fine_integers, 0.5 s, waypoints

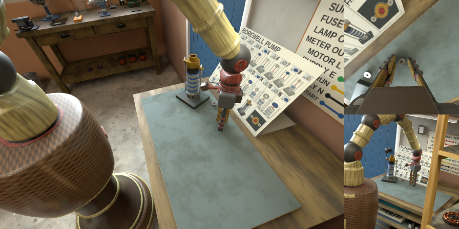R 606 -299 37, 1 0 -100, -81 -59 -1, 38. Base. Camera 218 -561 555, 36 59 -72, 81 -58 -8
60564,-29850,3721,-27953,14237,-73,3820,0,0,0

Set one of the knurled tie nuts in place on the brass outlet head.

60563,-29879,3780,-27946,14237,-60,1663,-2,3,0
